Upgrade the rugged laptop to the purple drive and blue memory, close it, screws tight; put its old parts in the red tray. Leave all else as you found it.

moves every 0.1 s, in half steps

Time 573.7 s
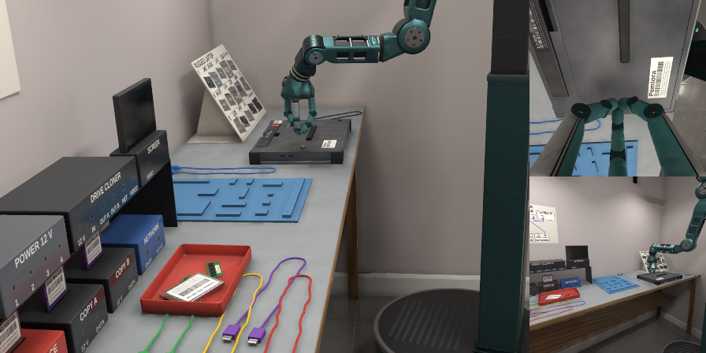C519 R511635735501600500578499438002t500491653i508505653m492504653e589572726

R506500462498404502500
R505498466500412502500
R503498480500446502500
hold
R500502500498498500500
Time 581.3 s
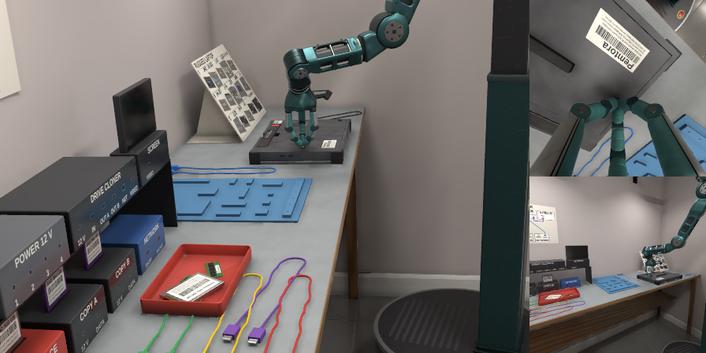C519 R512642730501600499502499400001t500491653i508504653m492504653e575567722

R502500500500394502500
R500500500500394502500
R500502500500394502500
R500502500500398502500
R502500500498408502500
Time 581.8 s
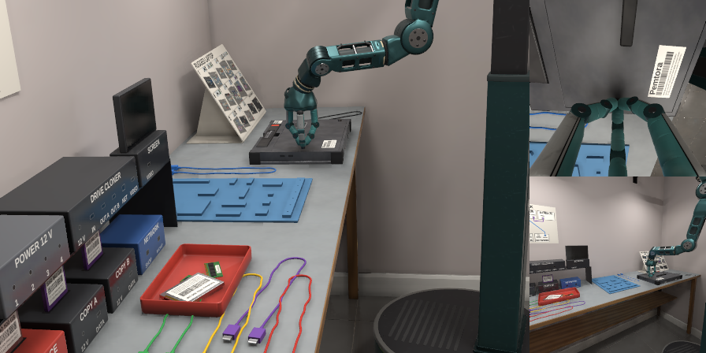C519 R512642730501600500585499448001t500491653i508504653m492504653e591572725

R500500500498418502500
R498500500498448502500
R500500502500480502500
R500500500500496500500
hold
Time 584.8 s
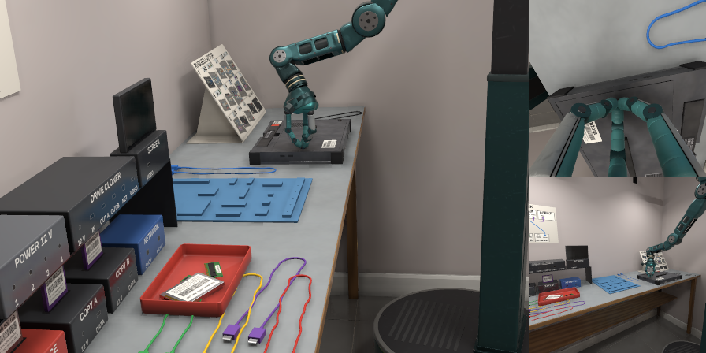C519 R512643730500600500447500585001t500491653i507504653m492504653e563561734

R500508500500608500500
R502506500500608500500t500503499
R502506500500608500500
R502508500500608500500
R502508500500606500500t500503498
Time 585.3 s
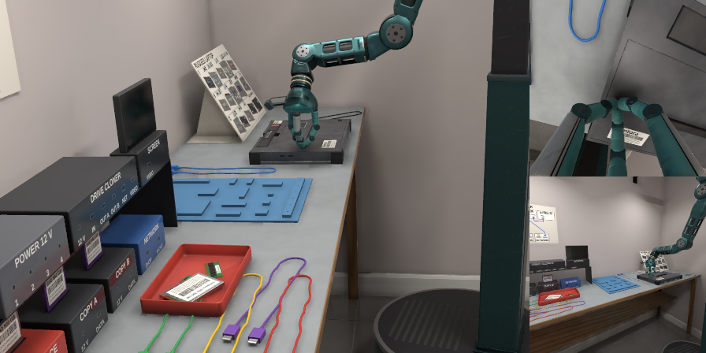C519 R512643730501600500544499590001t500492653i507504653m492504653e582570732

R502508500500606500500i498499499
R502508500500604500500
R502508498502594500500
R502506498502584500500m503498499
R500506500502558502500
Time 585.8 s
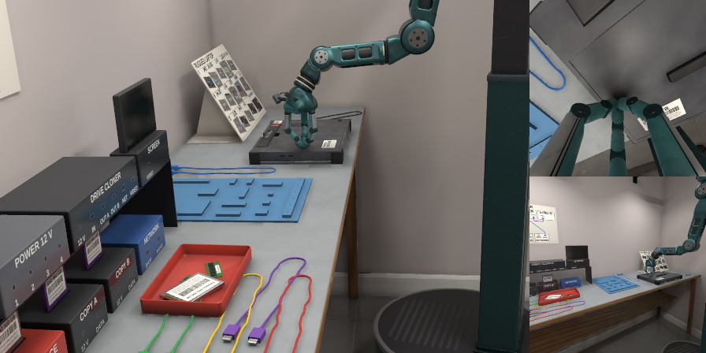C519 R512643730501600499598499520000t500492652i507504653m492504653e593573728

R500506500500526502500m503498498
R500506500500506500500t500502499
Rt500501500
Rt500500501
R500500500
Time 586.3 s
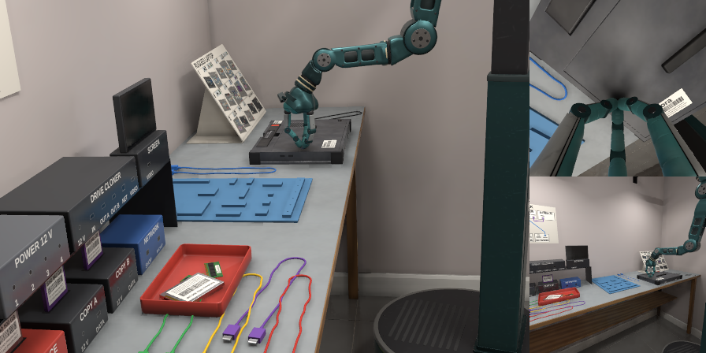C519 R512643730500600499600500509001t500491653i507504653m492504652e594573728

R500494500
R500494500500474500500t500501499i499499499m502499499
R500496500500440500500t500501499m501500500
R500498500500418500500i500500499
R500498500500404500500
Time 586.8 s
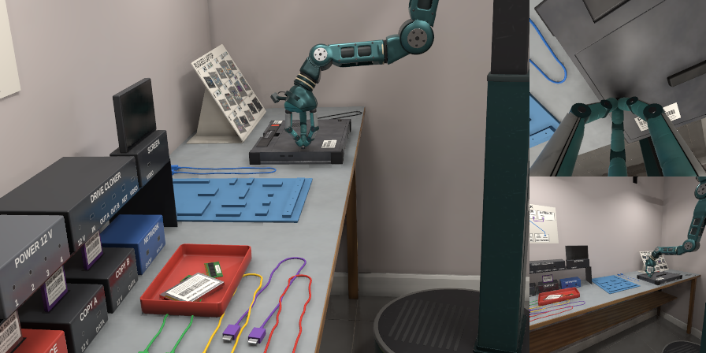C519 R513642730501600500589499546001t500491653i508504652m492504653e592573729

R498498502500396502500m501500500
R498500502498394500500i499500500
R498500502498394500500
R498500502500394500500
R500500500500394500500
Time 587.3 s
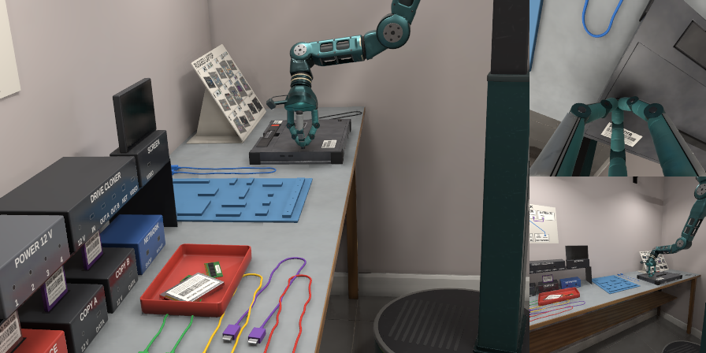C519 R512642730500600500510500600002t500491653i508505653m492505653e577568734

R500500500500394498500
R498500500500396498500
R498498500500394498500
R500498500500394500500
R500500500500394500500
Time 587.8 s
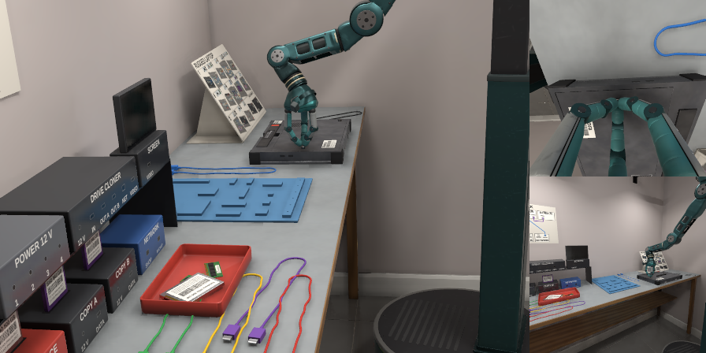C519 R512642730500600500421500562002t500491653i508505653m492505653e559558733

R500500500500394498500
R498498500500394500500
R500498498500396500500
R500500498502396500500
R500500498502394500500
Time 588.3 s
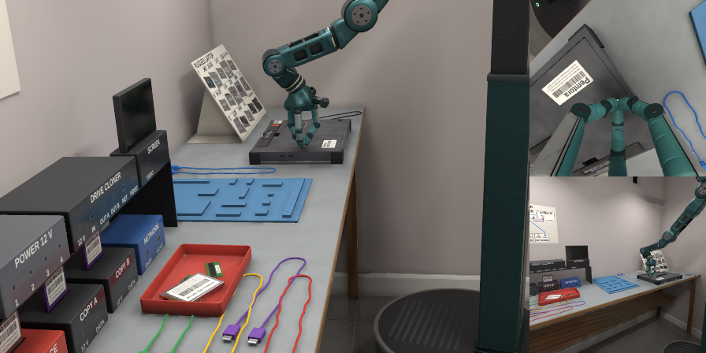C519 R512642730500600499406500467002t500491653i508505653m492505653e555556726

R500500498500394500500
R500500500500394500500
R502502500500394502500
R502502500500394502500
R502500500500394502500
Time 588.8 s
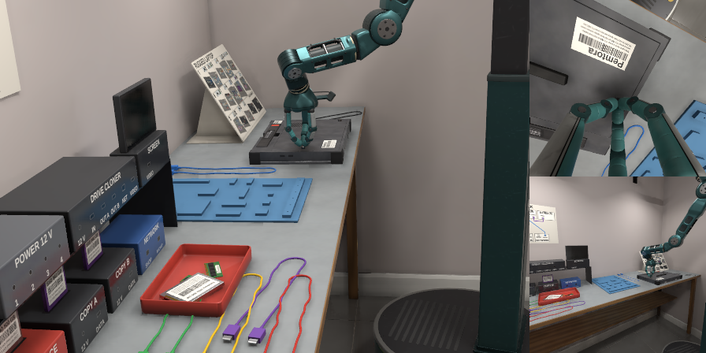C519 R512642730501600499469499405002t500491653i508505653m492505653e570565722

R500500498500394502500
R500502500500396502500
R502502500500396502500
R502500500500394502500
R500500500498396502500
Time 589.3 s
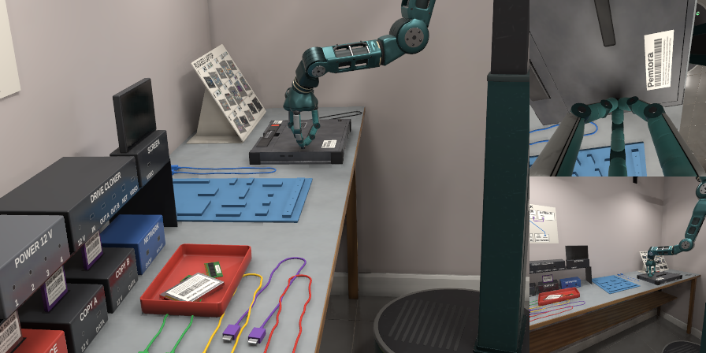C519 R512642730501600500571499430002t500491653i508505653m492505653e588572725

R500500500498406502500
R500500500498414502500
R500500500500440502500
hold
hold
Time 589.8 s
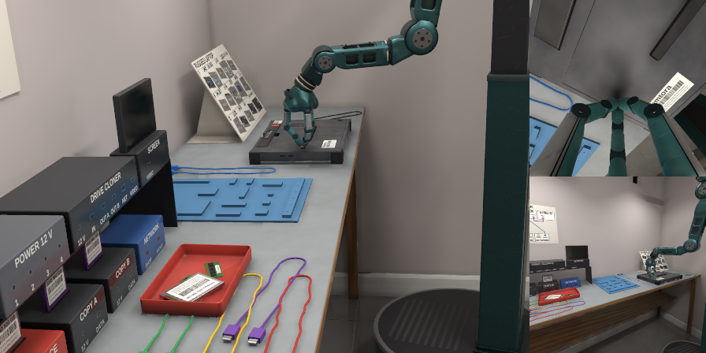C519 R512642730501600500599499485002t500491653i508505653m492505653e594573727

hold
R500508500
R500516500500504500500
R502512500500534500500
R502508500500566498500
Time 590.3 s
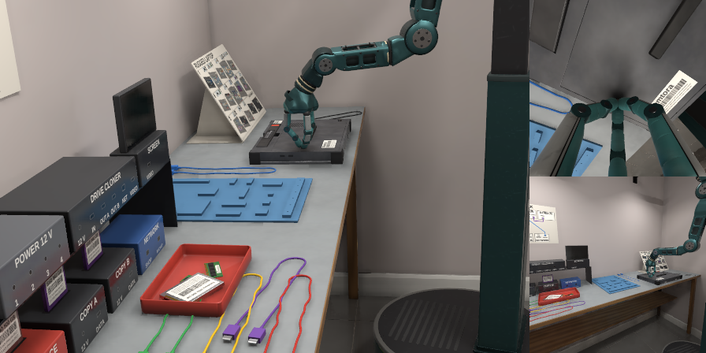C519 R512643730500600500598500480001t500491653i508505652m492505653e594573726

R500508500500584498500
R500508500500596498500
R500508500500604498500i499499500
R500508500502608498500
R500508500502608498500
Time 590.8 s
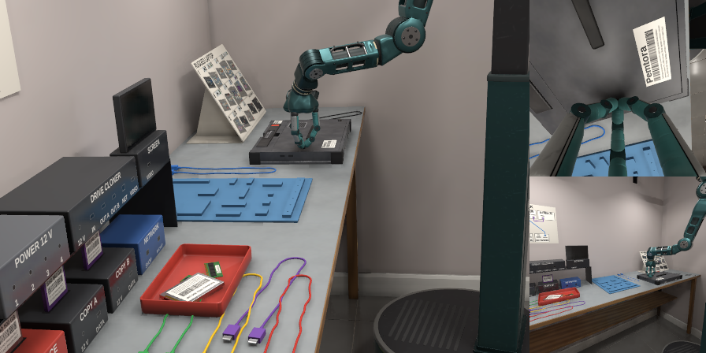C519 R512643730500600499540499409001t500491653i508505653m492504653e582570723

R500508500502608498500i498499500
R500508500500608498500
R500508500500608498500
R500508500501608496500m501499499
R500508500501608496500
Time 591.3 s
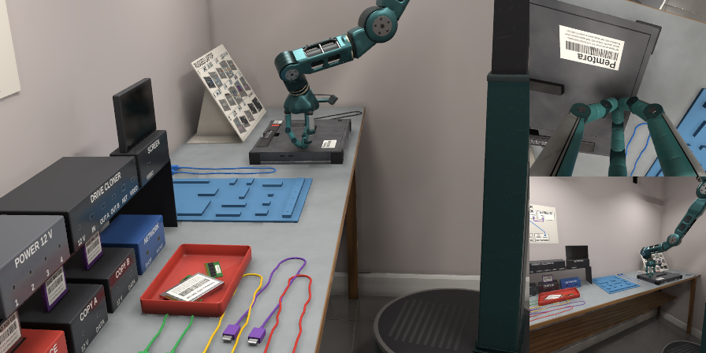C519 R512643730499600499444499417001t500491653i508504653m492504653e563561722

R500508500500606498500t500502499
R500506502500606498500
R500506502500608498500
R500506502500608498500
R502506502498608498500m502499500
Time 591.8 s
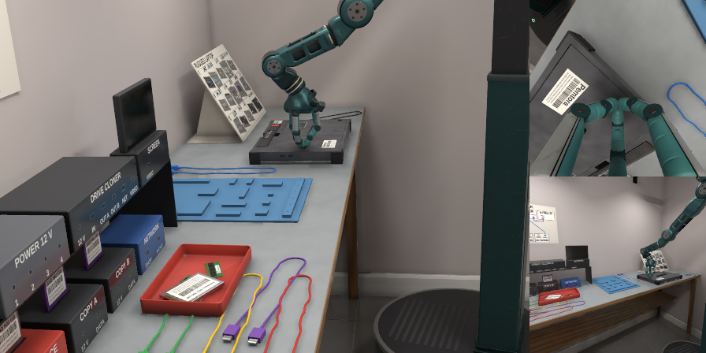C519 R512643730500600500400500503001t500491653i507504653m492505652e551552728

R502506502498608500500
R502506500500606500500
R502508500500606500500
R502508500500608500500i498499499
R502508500498608500500t500503499m502499499
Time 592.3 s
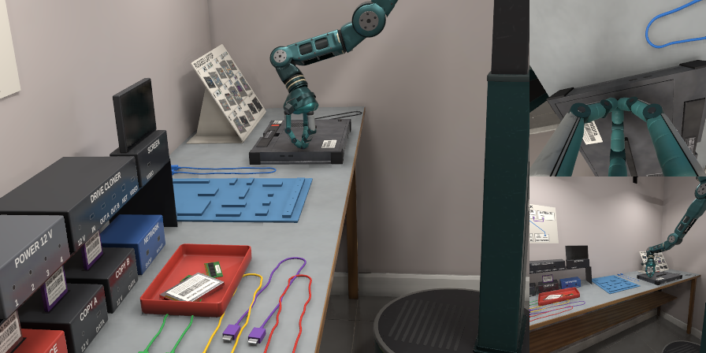C519 R512643730500600501449499586001t500491653i507504653m492504653e563561734

R502508500498608500500
R502508500500608500500
R502508500500608500500m503498499
R502508500500606500500
R502508500500606500500
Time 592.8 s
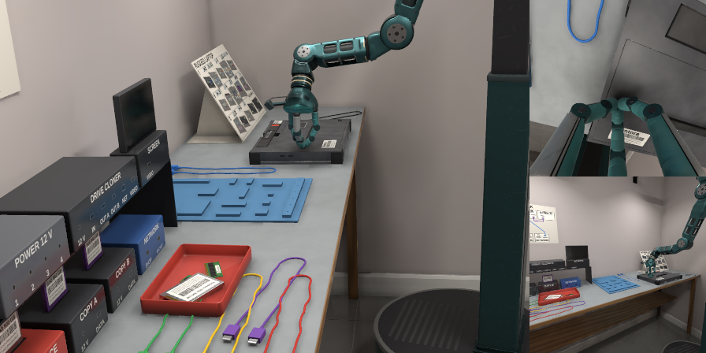C519 R512643730501600500545500589001t500491653i507504652m492504653e582570732

R502508500500608500500
R502508500500602500500
R502508500500592500500
R502508498502584500500
R500508498502556500500
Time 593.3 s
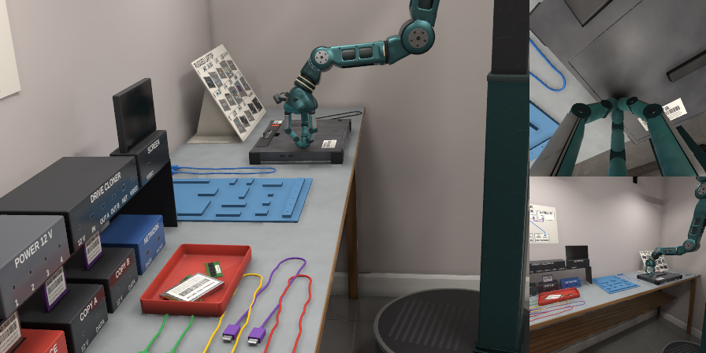C519 R512643730501600499598499519000t500492653i507504653m492504653e593573728

hold
R500508500500504500500m503498499
hold
hold
R500500500
R500494500500498500500
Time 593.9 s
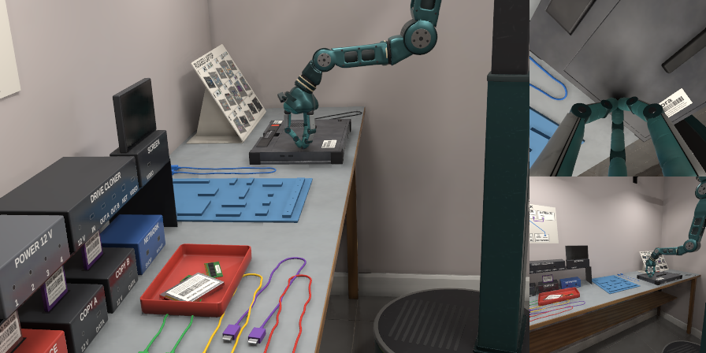C519 R512643730500600499600500510000t500492653i508504653m493504653e594573728

R500494500500472500500t500501499i499499499
R502496500500438498500i499500500m501500500
R500498502500416500500t500500499
R500498502500404502500t500501500
R498498502500396502500t500501500m500500499
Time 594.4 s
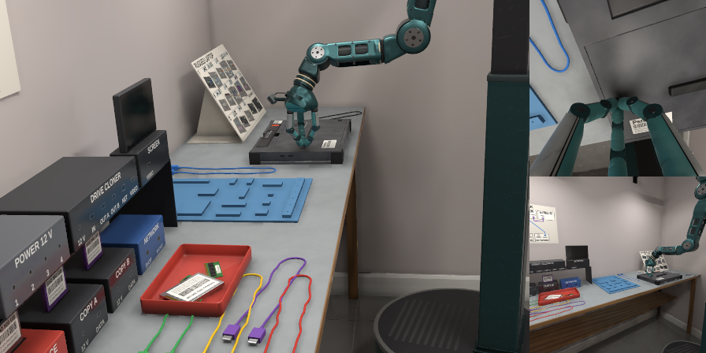C519 R512642730501600500583499555001t500491652i508505653m492504653e590572730

R496500499498394500500t500501500
R496500499498394500500
R498500502500394500500
R500500502500394498500
R500500500500394498500
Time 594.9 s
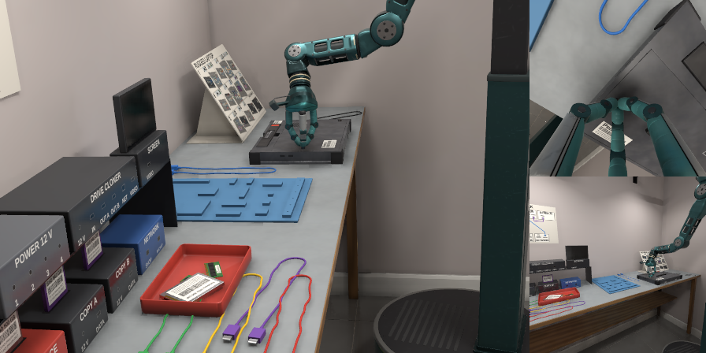C519 R512642730500600500498500600002t500491653i508504653m492505653e572566734

R500500500500394500500
R500500500500394500500
R500498500500394498500
R500498500500394498500
R500500500500394500500
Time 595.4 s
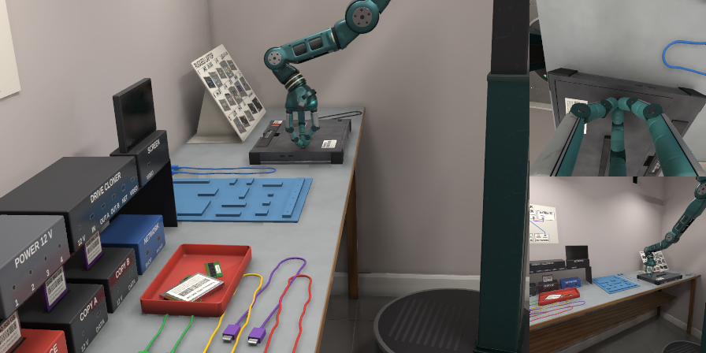C519 R512642730500600499410501543002t500491653i508504653m492505653e555556732

R500500500502394500500
R500498498502394500500
R498498498500394500500
R500500498500394500500
R500502500500394500500
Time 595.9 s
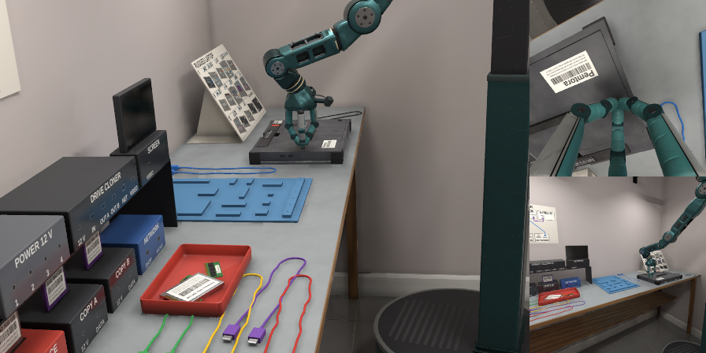C519 R512642730500600499416500446002t500491653i508504653m492505653e557557724

R502502500500394500500
R502500498500396502500
R502500498500396502500
R502500500500394502500
R500500500500394502500
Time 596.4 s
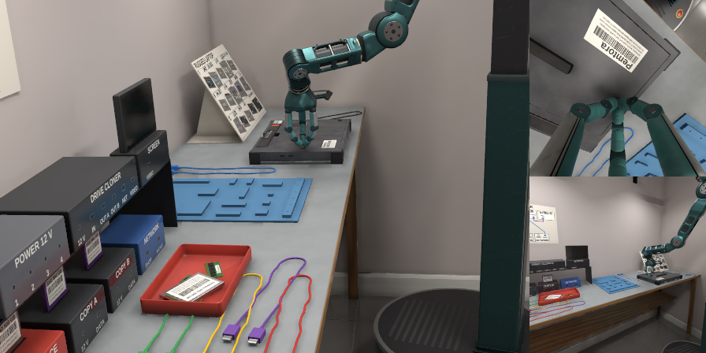C519 R512642730501600499500499400002t500491653i508504653m492505653e575567722

R500502500500394502500
R502502500500394502500
R502500500500396502500
R500500500498398502500
R500500500498406502500
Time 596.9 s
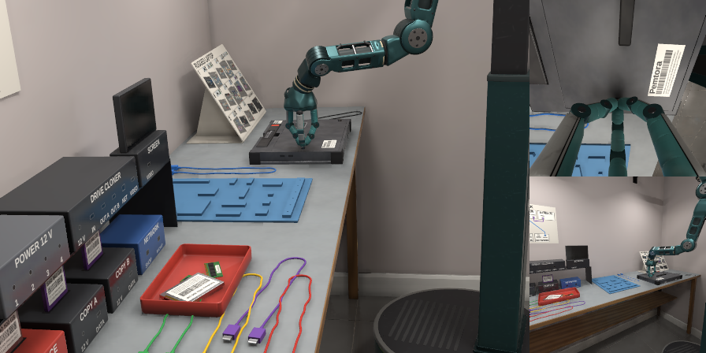C519 R512642730502600500584499446002t500491653i508504653m492505653e591572725

R500500500498416502500
R500500502498444502500
R500502502500478502500
hold
hold
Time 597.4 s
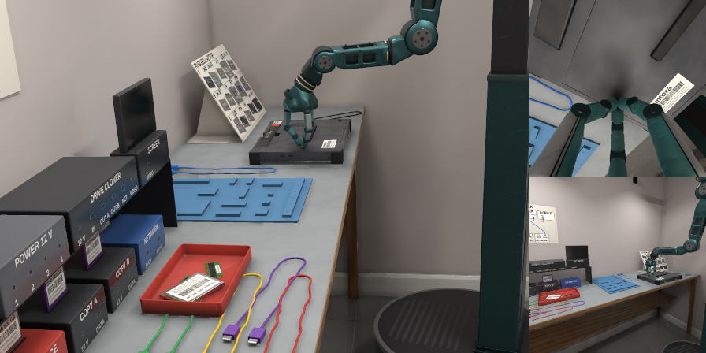C519 R512642730500600500599500485002t500491653i508504653m492505653e594573727

R500508500
R500516500500506500500
R502512500500534500500
R502508498500564498500
R500508498500584498500m501499500
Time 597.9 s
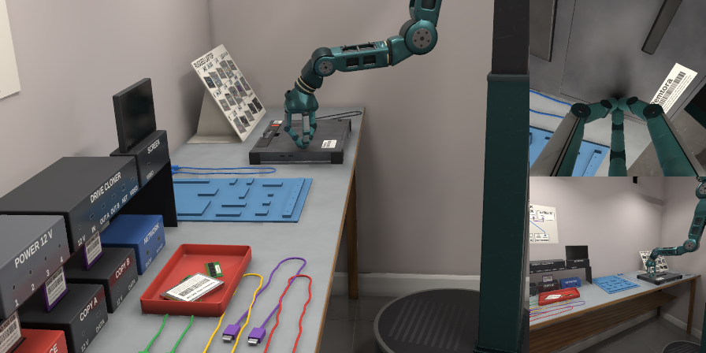C519 R512643730500600500595500468001t500491653i507504653m492505652e592573726

R500508500500598498500
R500508500500606500500
R500508500502608498500i499500499m502499500
R500508500502608498500
R500508500500608498500
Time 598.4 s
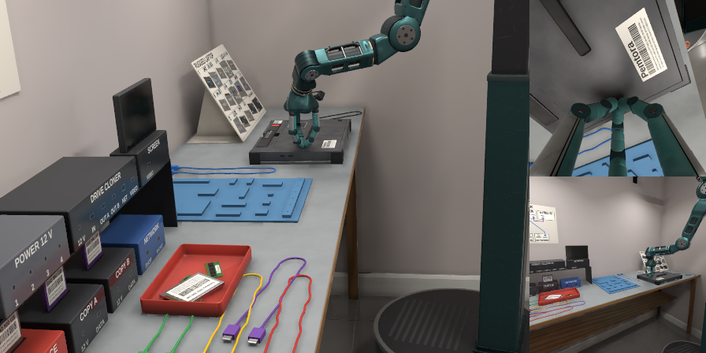C519 R512643730500600499521499402001t500491653i508505652m492504652e579569722

R500508500500608498500
R500508500501608496500t500502499
R500508500501606496500i498499500
R500508500501606496500
R502508500500608498500
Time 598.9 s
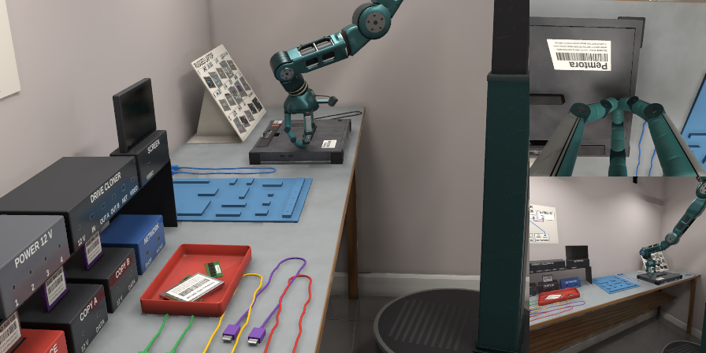C519 R512644730499600499436499423001t500491653i508505652m493504652e559559723

R502508500500608498500
R502508500500608498500
R502508500498608498500
R502508500498608498500t500503499
R502508500498608498500i498499499
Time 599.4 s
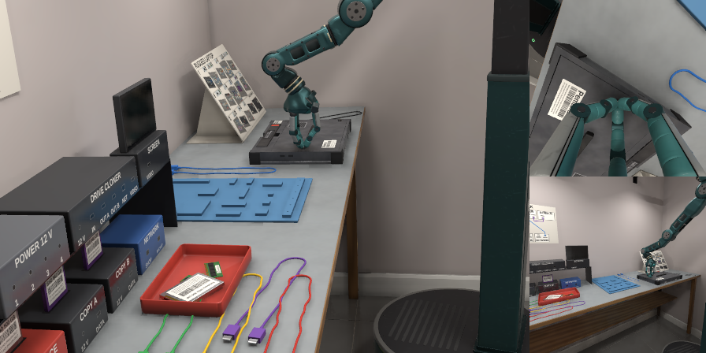C519 R512644730500600500403500523001t500491653i508504653m493504652e551553730

R502508500500606500500
R502508500500606500500
R502508500498608500500t500503499
R500508500498608500500
R500508500500608500500i497499500m501500500
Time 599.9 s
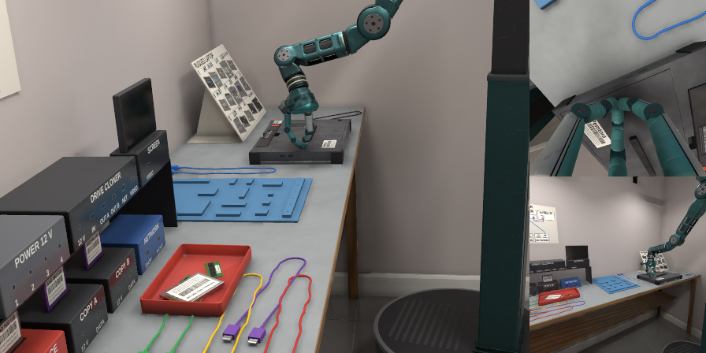C519 R512643730500600500467500594001t500491653i508504652m493504653e567563735

R500508500500608500500t500503499
R502508500500606500500
R502508500500606500500
R502508500500608500500i498499499
R502510500500608500500
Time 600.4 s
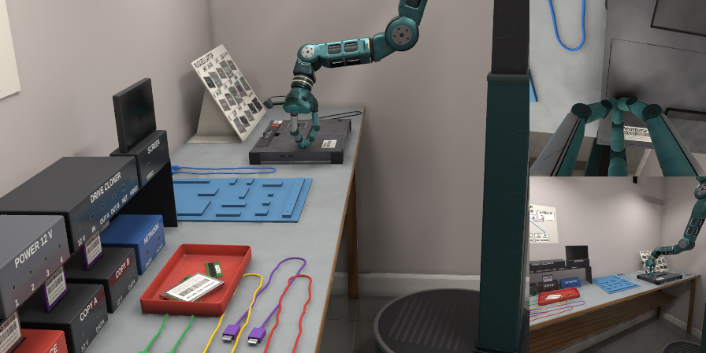C519 R512643730501600500554499584000t500492653i507504653m492504653e585571731

R502508498500602500500
R502508498502592500500t500503498i498499499
R502510498502584500500
R500508498500556502500
hold
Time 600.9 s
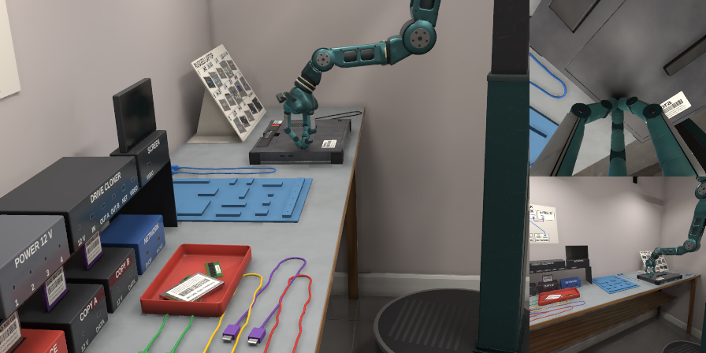C519 R512643730500600499599500511000t500492652i507504653m492504653e594573728

Rt500502499
Rt500501500
Rt500501500i498499498m502499499
R500502500t500501500
R500494500
R500492500500472498500t500501499i499499499
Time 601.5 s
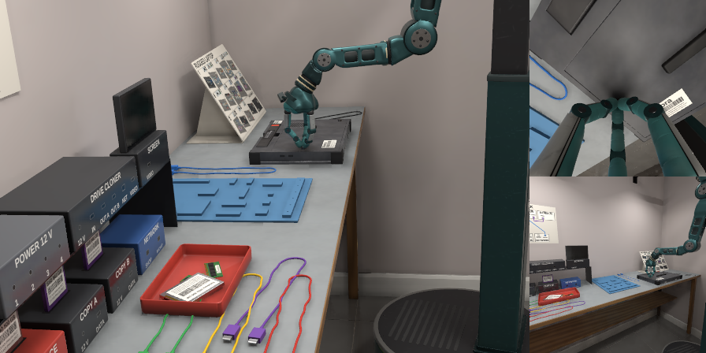C519 R512643730500600499600500510001t500491653i507504652m492504653e594573728

R502496500500436498500i499500500m501499499
R500498500500416500500m501500500
R498498500500404502500
R498500502500396502500i499500500
R498500502498394500500
